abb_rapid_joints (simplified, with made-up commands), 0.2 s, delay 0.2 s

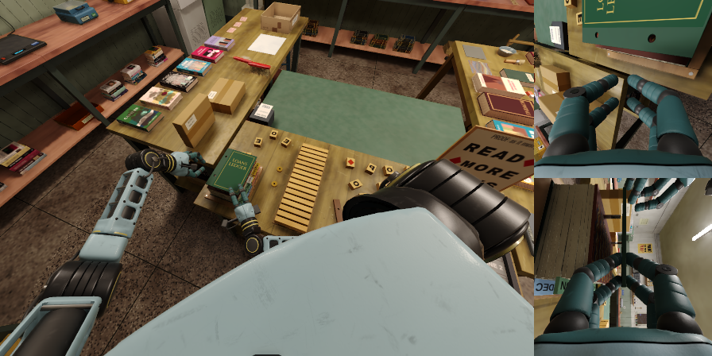R joints -6 12 -54 79 79 64 -62, 435 -83 120, 99 -11 0, 0 0 100, 0, tips 19 -5 130, 19 8 131, -19 7 131, -19 -7 130. L joints 41 10 -43 62 -125 59 160, 596 3 148, 27 -54 -80, -63 52 -57, 11, tips 19 13 131, 19 -14 131, -19 -14 131, -19 14 131. Torso joints 916. Base. Head -30 60. Camera 111 -33 739, 43 -25 -87, -50 -87 0
T_ROB_R: MoveAbsJ [-5.9,12.3,-54.5,78.9,79.1,63.7,-62.5], v10, fine, tool0;
T_ROB_R: g_MoveTo 0.0;
T_ROB_R: Set_thumb [18.5,-5.4,130.4];
T_ROB_R: Set_index [18.6,8.3,130.5];
T_ROB_R: Set_middle [-18.6,7.1,130.7];
T_ROB_R: Set_ring [-18.6,-6.7,130.2];
T_ROB_L: MoveAbsJ [40.9,9.9,-43.1,61.7,-124.8,58.6,160.1], v10, fine, tool0;
T_ROB_L: g_MoveTo 10.9;
T_ROB_L: Set_thumb [18.6,13.4,131.1];
T_ROB_L: Set_index [18.6,-13.7,130.8];
T_ROB_L: Set_middle [-18.6,-13.7,130.8];
T_ROB_L: Set_ring [-18.6,13.6,130.9];
Set_torso [916.0];
Set_base [0.0,0.0,0.0];
Set_head [-30.0,60.0];

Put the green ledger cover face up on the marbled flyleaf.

T_ROB_R: MoveAbsJ [-5.0,9.4,-53.7,76.7,80.3,63.8,-64.0], v60, fine, tool0;
T_ROB_R: Set_thumb [18.5,22.7,111.3];
T_ROB_R: Set_index [18.6,-32.7,95.6];
T_ROB_R: Set_middle [-18.6,-33.6,96.0];
T_ROB_R: Set_ring [-18.6,31.7,97.6];
T_ROB_L: MoveAbsJ [41.0,9.9,-43.1,61.7,-124.8,58.6,160.1], v10, fine, tool0;
T_ROB_L: g_MoveTo 11.3;
T_ROB_L: Set_thumb [18.6,13.6,131.2];
T_ROB_L: Set_index [18.6,-13.8,131.3];
T_ROB_L: Set_middle [-18.6,-13.9,131.3];
T_ROB_L: Set_ring [-18.6,13.7,131.3];
Set_base [-0.1,0.1,0.0];
